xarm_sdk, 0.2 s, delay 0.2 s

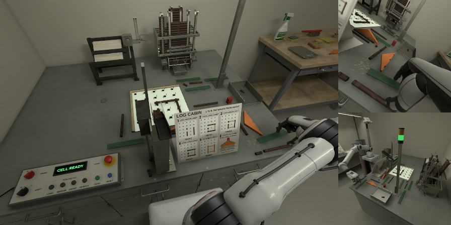R 399 -635 864, 0 9 -100, 100 7 1, 42, tips 21 23 178, 21 112 180, 9 62 105, -14 57 94, -30 56 85. Base. Head -12 47. Camera 19 136 1642, 67 -14 -73, -21 -98 0
arm.set_servo_cartesian([398.7, -634.9, 864.3, 179.4, -4.9, 93.9])
arm.set_gripper_position(261)
arm.move_thumb(21.1, 23.4, 177.9)
arm.move_index(20.9, 111.6, 179.6)
arm.move_middle(9.1, 61.5, 105.0)
arm.move_ring(-13.9, 57.1, 94.0)
arm.move_little(-30.4, 55.7, 84.8)
base.move(0.0, 0.0, 0.0)
head.move(-11.9, 47.0)

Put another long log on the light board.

arm.set_servo_cartesian([398.6, -635.0, 864.4, 179.4, -4.9, 93.9])
arm.set_gripper_position(606)
arm.move_thumb(21.3, -15.7, 175.5)
arm.move_index(21.8, 148.7, 176.7)
arm.move_middle(9.0, 61.6, 105.2)
arm.move_ring(-13.9, 57.5, 93.3)
arm.move_little(-30.1, 55.7, 85.0)
head.move(-11.8, 46.9)
